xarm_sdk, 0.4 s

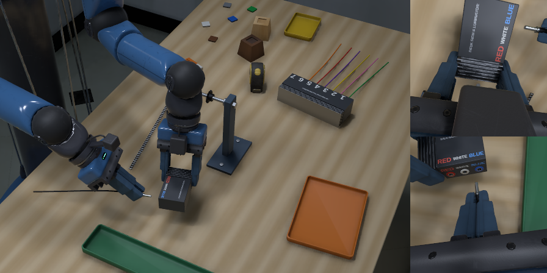R 465 221 75, 30 64 -71, 91 -42 0, 5. L 444 321 77, 25 -12 -96, -42 -91 0, 55. Base. Camera 1295 164 1025, -70 17 -69, 23 97 1
right.set_servo_cartesian([464.9, 220.9, 75.1, 179.7, -44.8, 65.3])
right.set_gripper_position(43)
left.set_servo_cartesian([443.8, 320.7, 76.5, -180.0, -16.1, -24.8])
left.set_gripper_position(494)
base.move(0.0, 0.0, 0.0)

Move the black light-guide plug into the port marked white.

right.set_servo_cartesian([479.0, 239.8, 120.4, 179.8, -44.8, 65.3])
right.set_gripper_position(0)
left.set_servo_cartesian([467.2, 327.0, 123.1, -180.1, -16.1, -24.8])
left.set_gripper_position(405)
base.move(0.1, 0.1, 0.0)
